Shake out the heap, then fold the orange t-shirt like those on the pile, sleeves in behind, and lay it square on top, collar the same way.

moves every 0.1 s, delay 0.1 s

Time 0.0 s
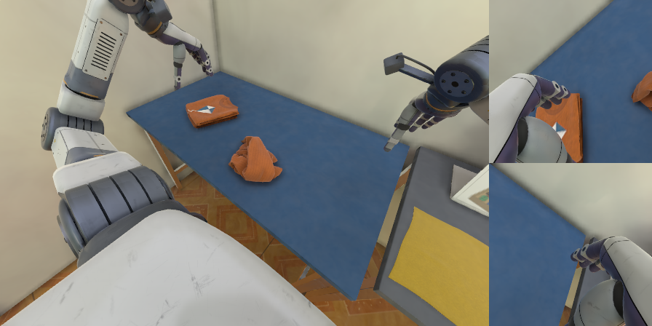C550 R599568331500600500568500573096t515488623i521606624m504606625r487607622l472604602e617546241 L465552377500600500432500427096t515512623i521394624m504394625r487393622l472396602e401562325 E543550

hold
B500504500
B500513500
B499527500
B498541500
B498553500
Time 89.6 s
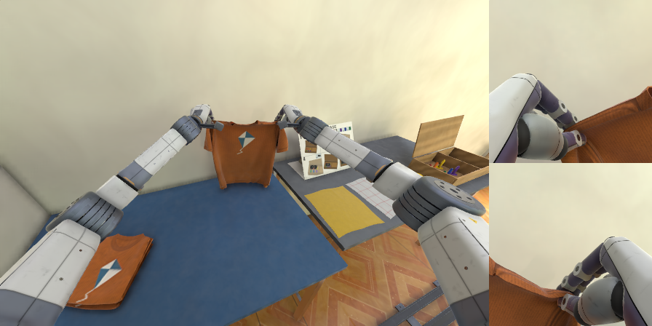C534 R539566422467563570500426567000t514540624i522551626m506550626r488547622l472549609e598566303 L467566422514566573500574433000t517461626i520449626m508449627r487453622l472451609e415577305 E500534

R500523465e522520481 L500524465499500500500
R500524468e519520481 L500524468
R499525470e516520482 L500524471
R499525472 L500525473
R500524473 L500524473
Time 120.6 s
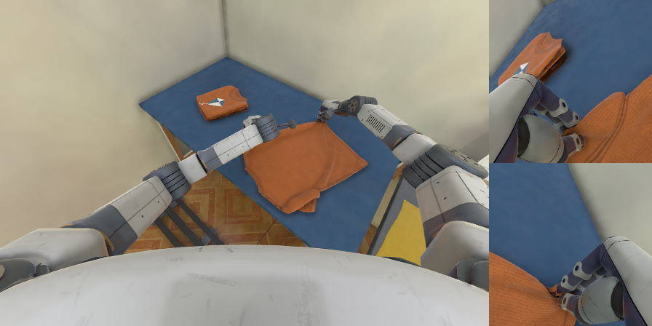C557 R595640403496599516477483596000t514541624i522551626m504550625r487547622l472549609e611578293 L515634373496599516520517403000t515463624i522449626m505450625r487453621l472451609e450601299 E500557

R506493490508500502500 L512490479507500501500
R506495490507500502500e516498485 L511492480506500501500
R506495491505500501500 L511493482505500502500
R505495492504500501500 L509495484504500501500
R502497495 L506497489503500501500
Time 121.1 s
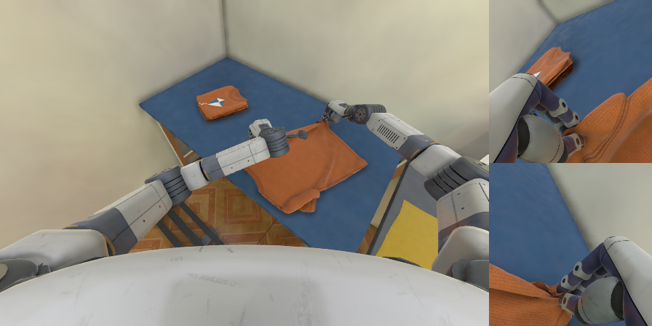C557 R598636399494596528478472593000t514541624i522551626m504550625r487547622l472549609e619577285 L520629364494596528520528406000t515463624i522449626m505450625r487453621l472451609e451603297 E500557

R501499498
L500500500500500500500
hold
hold
hold
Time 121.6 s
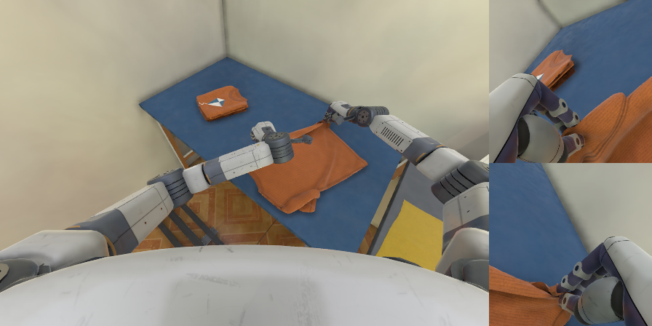C557 R598636398493595530478470593000t514541624i522551626m504550625r487547622l472549609e621577283 L522628361494595530519531407000t515463624i522449626m505450625r487453621l472451609e452604296 E500557

hold
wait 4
R499500502 L497500504503500501500
R498500504498500500500 L495501508506499501500
R497501506497500499500 L493502511508499502500
R497501507496500499500 L494503512509499502500
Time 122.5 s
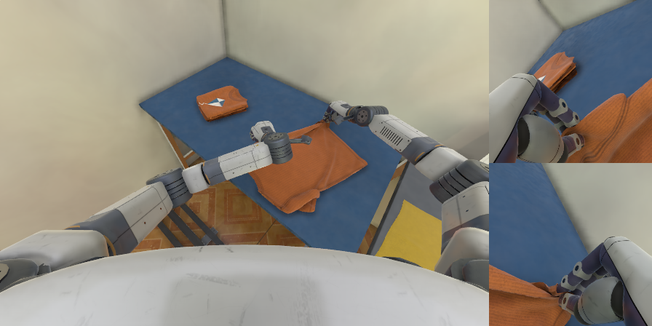C557 R598636399493595529478470593000t514541624i522551626m504550625r487547622l472549609e620577284 L521628363493594534519534408000t515463624i522449626m505450625r487453621l472451609e451604296 E500557

R498503508496500499500 L494503513510499502500
R498503509496500499500 L494505512511498503500e497499502
R498504510495500498500 L494506510513498503500e498500501
R496505510494500498500 L495508509514498503500
R497506511493500498500 L497510505512498502500
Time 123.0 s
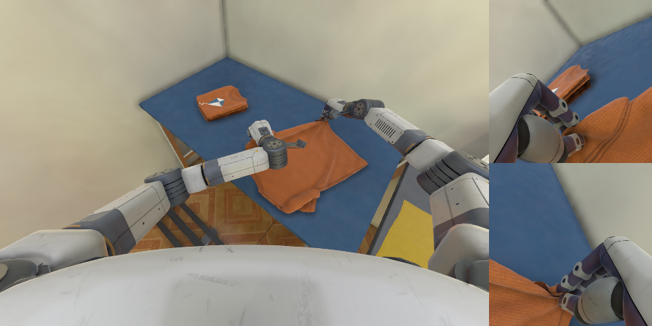C557 R597637402495597522477477595000t514541624i522551626m504550625r487547622l472549609e615577290 L518630369488586549520551416000t515463624i522449626m505450625r487453621l472451609e449604297 E500557

R497507511493500498500 L498512502510499502500
R498510511492500498500 L500514500507499502500
R498512511491500498500 L500516500504500501500
R499512509492500498500 L501516499502500500500
R498510506494500498500 L501514498
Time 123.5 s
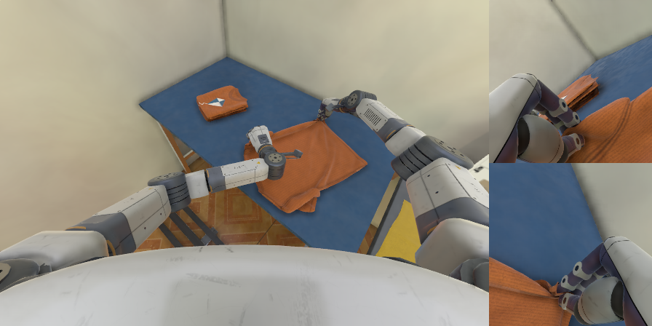C557 R596641407498600509477491597000t514542624i522551626m504550625r487547622l472549609e603576301 L517635371484577561519564425000t515463624i522449626m505449625r487453621l472451609e451606294 E500557

R499508503496500498500 L502511496
R499507502497500499500 L503509495
R500507501498500499500 L503509494
R499506501498500499500 L503508495
L502505496
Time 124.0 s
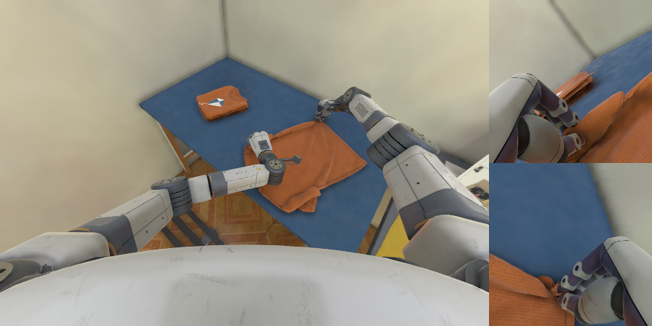C557 R595645408500600501476499597000t514542624i523551626m504550625r487547622l472549609e591575308 L518641369484577562520564426000t515463624i522449626m505449625r487453621l472451609e453608292 E500557

hold
hold
R501502500
hold
hold
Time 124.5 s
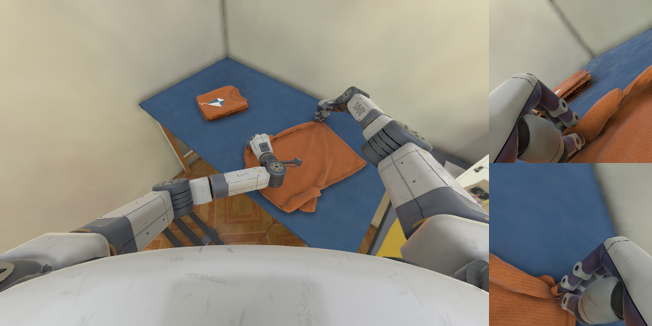C557 R595646409500600500476500597000t514542624i523551626m504550625r487547622l472549609e588574309 L518642368484577562519564426000t515463624i522449626m505449625r487453621l472451609e453608291 E500557

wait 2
Rt505531484m501491495 Lt504468485
Rt504519491i497489495m500499498r499507501l498506501 Lt503478491i498511495m499502498r500495501l499495500
Rt502495499i499511501m500514501r499516501l498517502 Lt501497498i499493501m499491500r500489501l499488501
Rt501479500i500521500m500519500r499524500l500523501 Lt500511500i499485500m499487500r499481501l500482500
Rt502474501i500521500m500523500r500518500l502522499 Lt500515501i499484500m500488500r500487500l500486500
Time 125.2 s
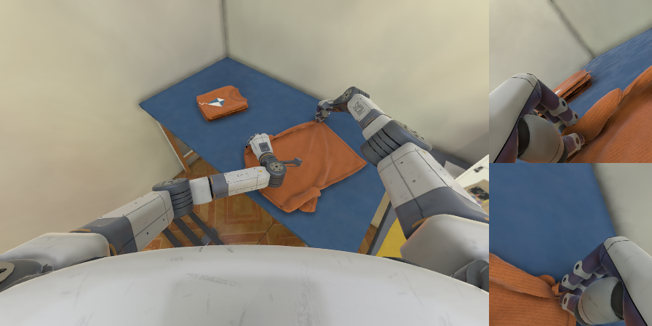C557 R595646409500600500476500597000t513542623i521553626m504553625r487554622l470555610e588574309 L518642368484577562520564426000t515461624i521447626m504447625r487448622l472446610e453608291 E500557

Rt501475500i499519498r502509499 Lt500515501i500484499m500488500r501492499l501494499
Rt501483500i499516498m500507500r501507500l501507499 Lt500506500i500494499m500493500r501494499l501494499
Rt500489499 Lt500501500i500499499
Rt500494500i500501501r500504500 Ll500496500
Rt500501500i500500501r500498500l500497500 Li500502500
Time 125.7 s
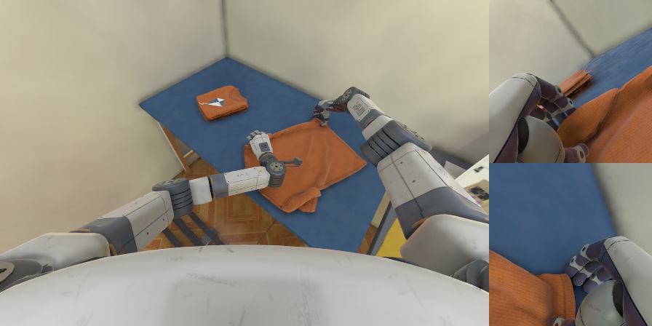C557 R595646408500600500476500597050t516513624i521580624m504575625r487574622l472577609e588574309 L518642368484577562520564426030t515475624i521430625m504431625r488432621l473430609e453608291 E500557

Rt500515500i500494501m500497500 L500499500
Rt500507501m499500500r500501500l500501500
Rt500509500i500495500m500497499r500498500l500498500 L500499500
Rt501516497i500490499m500493499r500495500l500495500 L500499500
Rt501517497
